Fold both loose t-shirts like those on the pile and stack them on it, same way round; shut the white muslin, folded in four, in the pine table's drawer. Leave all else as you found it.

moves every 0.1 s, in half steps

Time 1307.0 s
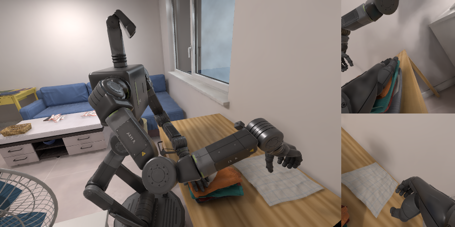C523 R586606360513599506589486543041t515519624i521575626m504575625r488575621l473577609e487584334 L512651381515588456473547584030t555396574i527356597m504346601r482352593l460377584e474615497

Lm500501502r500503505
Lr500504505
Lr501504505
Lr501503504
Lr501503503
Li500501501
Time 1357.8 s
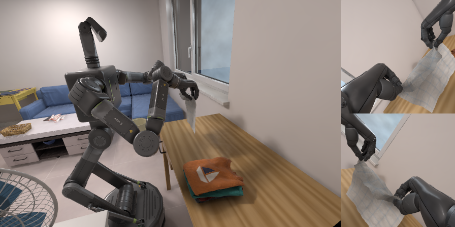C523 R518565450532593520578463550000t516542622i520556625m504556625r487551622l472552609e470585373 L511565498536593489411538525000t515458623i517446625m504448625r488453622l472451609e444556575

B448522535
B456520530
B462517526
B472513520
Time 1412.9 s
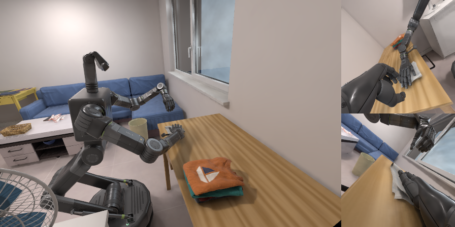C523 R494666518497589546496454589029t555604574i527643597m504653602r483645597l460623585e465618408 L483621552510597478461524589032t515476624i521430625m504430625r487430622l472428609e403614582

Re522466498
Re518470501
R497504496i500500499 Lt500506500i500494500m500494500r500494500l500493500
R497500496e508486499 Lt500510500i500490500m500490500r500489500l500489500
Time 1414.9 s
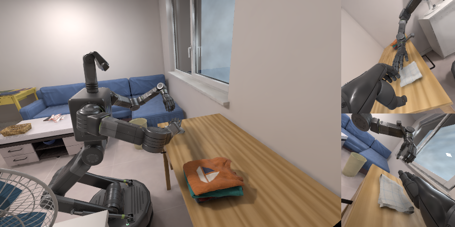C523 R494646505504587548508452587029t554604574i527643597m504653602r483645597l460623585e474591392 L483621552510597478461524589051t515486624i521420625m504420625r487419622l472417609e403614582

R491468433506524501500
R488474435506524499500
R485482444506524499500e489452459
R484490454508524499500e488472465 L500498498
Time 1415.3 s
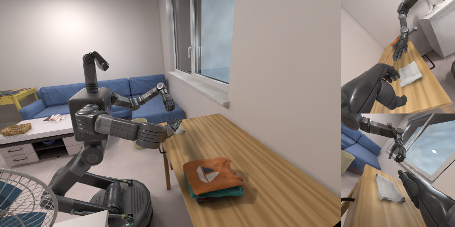C523 R492642493514585551523447582029t555604574i527643597m504653602r483645597l460623585e472579380 L483621552510597478461524589051t515486624i521420625m504420625r487419622l472417609e403614582

R481498460508524497500e490486473 L499500496
R478502463510526496500e490496477 L501500496502500500500
R476504465512528496500e488510478 L501500494
R474506466511530494500e487524480 L501500492502502502500
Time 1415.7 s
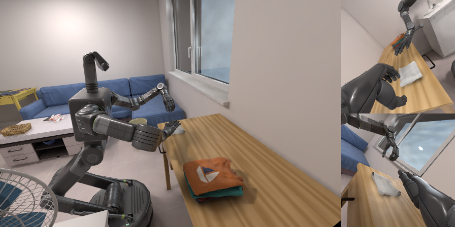C523 R488642486526580554536441572029t555604574i527643597m504653602r483645597l460623585e470578375 L483622552510597479461523589051t515486624i521420625m504420625r487419622l472417609e404614582

R471506468513530492500e487536482 L500502490502502502500
R469508469513530492500 L502504489504502501500
R469508473513530492500 L502506488
R470508476513530490500e483564497 L504504485504502501500
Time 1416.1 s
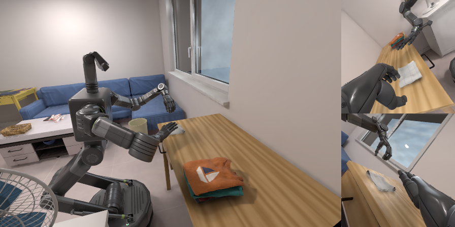C523 R483643480542574553546432557029t555604574i527643597m504653602r483645597l460623585e467586372 L484623550509598481462521590051t515486624i521420625m504420625r487419622l472417609e405614581

R469510483512530488500 L504506485
R469512487510528488500 L504506485504502501500
R472510490510526488500 L504508485504502501500
R473510496510524488500t501500500 L504508485504504501500
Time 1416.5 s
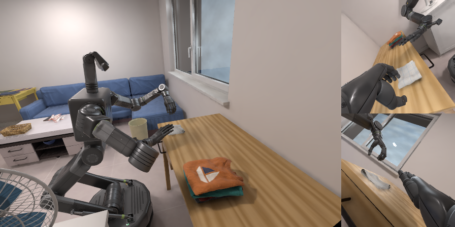C523 R477646477557566549550425542029t555604574i527643597m504653602r483645597l460623585e464600374 L485625547507598484463518591051t515486624i521420625m504420625r487419622l472417609e407614580

R472514501508522489500 L505508483504504501500
R472516502506522489500 L505506483504502501500
R474518504506520489500 L503508483504502501500
R473518508506520489500t499501500 L503508483506502501500
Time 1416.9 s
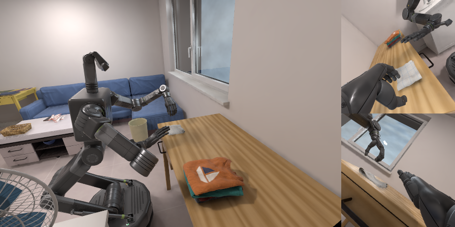C523 R473649477569558543550419531030t557604574i527643597m504653602r483645597l460623585e461613382 L486627544506599487465514593051t515486624i521420625m504420625r487419622l472417609e409614579

R474520512506518489500 L505508481506504501500
R474520514506518489500e468562540 L505508481504504501500
R476520514506516489500e456566531 L505508483504502501500
R476520516504516489500e450566526 L504508485504502501500
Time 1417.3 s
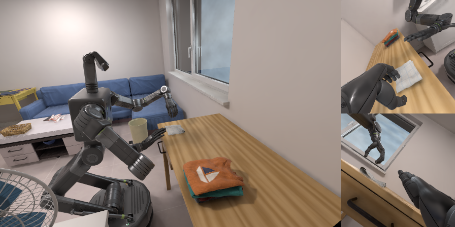C523 R468653480578551536547414521029t556604574i527643597m504653602r483645597l460623585e455625390 L488629541504599490467511594051t515486624i521420625m504420625r487419622l472417609e411615577

R478520516505514491500e449558524 L503506483504502501500
R479520518505514491500e448554527 L503506483504502501500
R479520518503512491500e452548526 L503506483504502501500
R481520519503512491500e456540529 L504508485504502501500
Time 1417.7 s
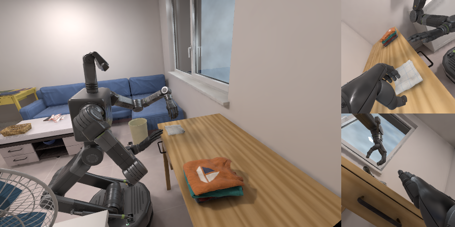C523 R464657484584545529543411515029t556604574i527643597m504653602r483645597l460623585e445637395 L488631538503600493468508594051t515486624i521420625m504420625r487419622l472417609e413615575

R482518517503510491500e462532528 L504506487504502501500
R484516517503508491500e466528528 L504504487504502501500
R488512512501506494500e473520521 L502504489
L501500494502502500500
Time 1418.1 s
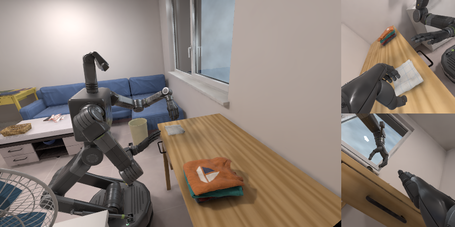C523 R462660487588541525539409511029t556604574i527643597m504653602r483645597l460623585e438643401 L489633536502600495469505595051t515486624i521420625m504420625r487419622l472417609e415615574

hold
R498498498
hold
hold
hold
L497498496
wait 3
Ri500497502m500500501
Rt502498501i499482512m500490509r500496504l500499501
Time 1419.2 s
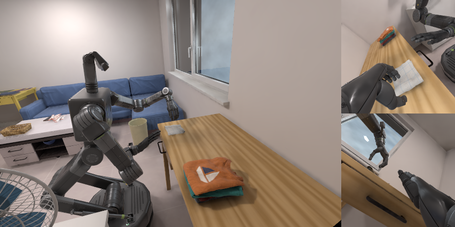C523 R461660487588541525539409511029t556604574i527643598m504653602r483645597l460623585e437643401 L489633536502600495470505595051t515486624i521420625m504420625r487419622l472417609e415615574

Rt506496502i497459515m500466518r501479514l502491508
Rt506495504i497450507m500446512r503454516l505472514
Rt507494503i498457496m500446501r504444505l507456509
Rt505495502i499476493r503457496l506458499
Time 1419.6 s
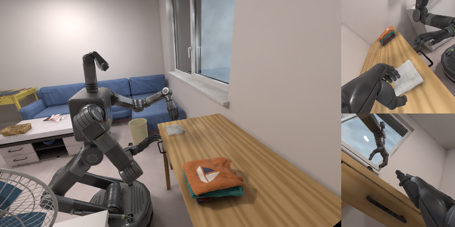C523 R461660487588541525539409511000t562599577i523590609m504600617r486601614l465595598e437643401 L489633536502600495470505595051t515486624i521420625m504420625r487419622l472417609e415615574

Rl503476495
Rt501498501i500497499m500494497r500493497l501491497
Rt500499502r500497498l501496498
Rl501497498 L499500496
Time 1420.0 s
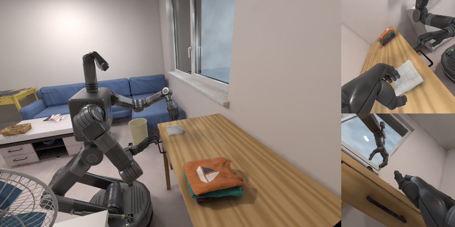C523 R461660487588541525539409511000t564596579i523580605m504585612r487579607l468571593e437643401 L489633536502600495470505595051t515486624i521420625m504420625r487419622l472417609e415615574

L499504494
L498512490500502500500
L498516488500504500500
L500520488
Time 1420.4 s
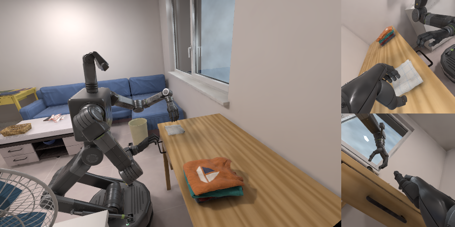C523 R461660487588541525539409511000t564596580i523580605m504584611r487579606l468569591e437643401 L489635534502600495471505596051t515486624i521420625m504420625r487419622l472417609e415616573

L500522490500502500500
L498524490500502500500
L499526492
L499526494500502500500
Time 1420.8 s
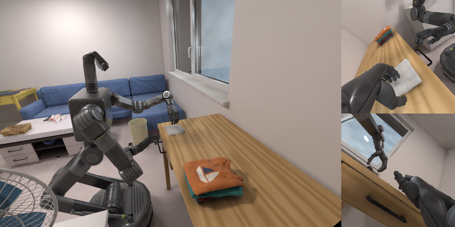C523 R461660487588541525539409511000t564596580i523580605m504584611r487579606l468569591e437643401 L490640533502600495472505596051t515486624i521420625m504420625r487419622l472417609e414618572

L499524496
L499524496
L499524496
L499520496
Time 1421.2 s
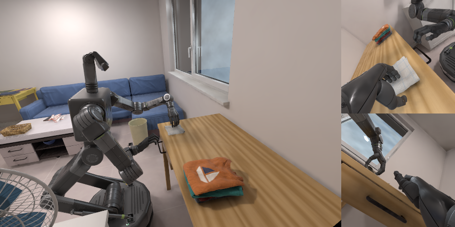C523 R461660487588541525539409511000t564596580i523580605m504584611r487579606l468569591e437643401 L490646532501600495473505596051t515486624i521420625m504420625r487419622l472417609e413620571

L498516498
L498512498
hold
hold
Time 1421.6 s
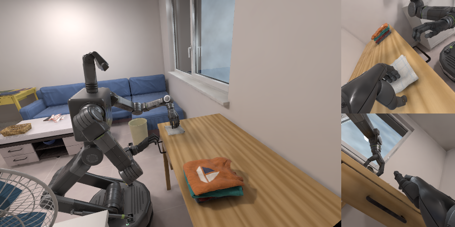C523 R461660487588541525539409511000t564596580i523580605m504584611r487579606l468569591e437643401 L490648532502600495473505596052t515486624i521420625m504420625r487419622l472417609e413621570

L500500498t500496500i500503500m500503500r500503500l500503500
L501500496t500494500i500505500m500505500r500505500l500505500
L501502494m500505500r500505500l500505500
L501502492i500505500m500505500r500505500l500505500
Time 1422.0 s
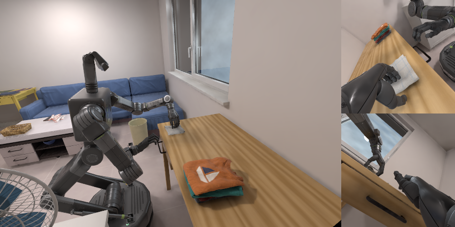C523 R461660487588541525539409511000t564596580i523580605m504584611r487579606l468569591e437643401 L490648532502600495473505596045t515485624i521425625m504424625r487424622l472422609e413621570

L500502490t500495500i500505500m500505500r500505500l500505500
L500502490t500495500m500505500r500505500l500505500
L500502490i500504500m500505500r500505500l500505500
L500502490t500494500i500504500m500505500r500505500l500505500
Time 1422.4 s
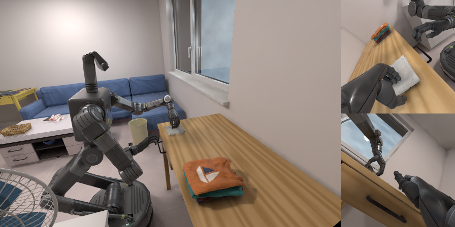C523 R461660487588541525539409511000t564596580i523580605m504584611r487579606l468569591e437643401 L490648530502600496473505596039t515484625i521430625m504430625r487430622l472428609e414621570

L500502490i500504500m500505500r500505500l500505500
L500502490t500493500i500504500m500505500r500505500l500505500
Lt500493500i500504500m500505500r500505500l500505500
L501504492t500493500i500504500m500505500r500505500l500505500
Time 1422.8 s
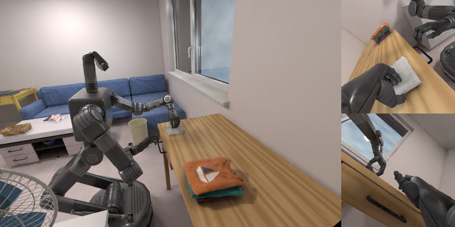C523 R461660487588541525539409511000t564596580i523580605m504584611r487579606l468569591e437643401 L491648529502600496473505596031t515481625i521435625m504436625r487436622l472434609e414621569

L500504490t500492499i500504500m500505500r500505500l501505500
L500504490t500491499i500504500m500505500r500505500l501505500
Lt500491499i500504500m500506500r500505500l500505500
Lt500492500i500504500m500506500r500505500l500505500
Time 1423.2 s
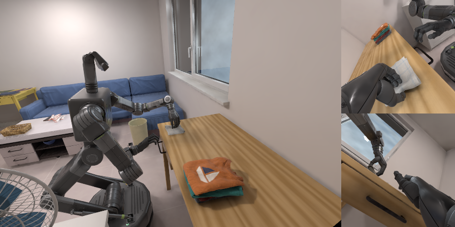C523 R461660487588541525539409511000t564596580i523580605m504584611r487579606l468569591e437643401 L491648528502600496473505596021t515477625i521440625m504442626r487442622l472441609e414621569

Li500504500m500506500r500505500l500505500
Lt500492499i500505500m500506499r500506500l500505500
Lt500490499i500505500m500507499r500506500l500505500
Lt500490499i500505500m500507499r500506500l500505500
